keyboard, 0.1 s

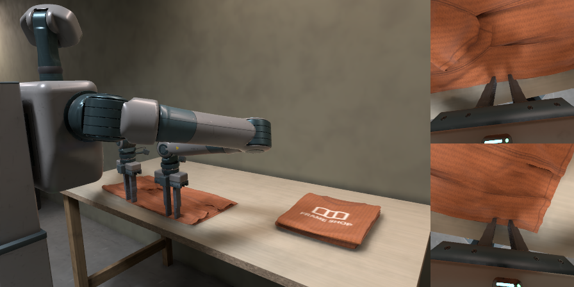R -175 483 1102, 0 100 0, 82 0 -57, 33. L -380 482 1279, 0 100 1, 71 1 -71, 34. Base. Camera 503, -1 19 98, 100 3 0

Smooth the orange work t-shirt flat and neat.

R> d11 r8 s9 e1 L> a10 r8 w10
